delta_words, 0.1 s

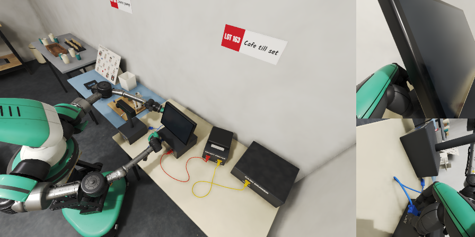R -114 914 615, 39 84 38, -71 2 70, 6, tips 18 33 123, 16 62 125, 6 45 62, -10 43 56, -22 42 51. L -2 858 751, 47 74 -49, -88 44 -18, 9, tips 13 -31 122, 15 -67 125, 7 -43 74, -10 -40 66, -22 -39 59. Base. Camera 963, 2 74 68, 100 -2 0

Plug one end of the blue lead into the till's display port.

R right 10 down 3 away 5 tipaway 0 close 6t499529486i506468484m500500500r500500500l500500500 L down 19 tipleft 1 open 29t493529502i500500500m500500500r500500500l500500500 B500500500
